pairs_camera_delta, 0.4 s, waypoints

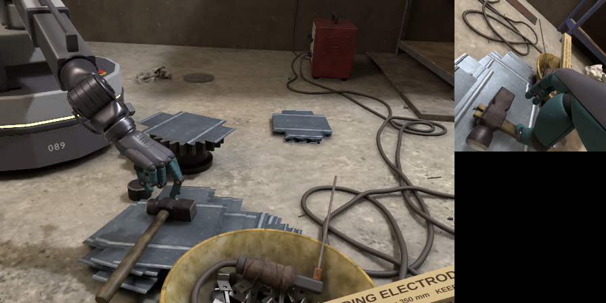R -140 80 784, 6 90 42, 94 9 -32, 45, tips 15 20 121, 24 81 123, 6 79 122, -8 30 74, -18 31 67. Camera 558, 2 -90 -43

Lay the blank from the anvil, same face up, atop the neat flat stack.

position x=+0 y=-2 z=-1 rotation rx=+0.1 ry=+0.1 rz=+0.4 grip=-4 thumb thumb_x=+0 thumb_y=-1 thumb_z=+1 index index_x=+0 index_y=-6 index_z=+0 middle middle_x=+0 middle_y=-3 middle_z=+1 ring ring_x=+0 ring_y=+1 ring_z=+3 little little_x=+0 little_y=+1 little_z=+3
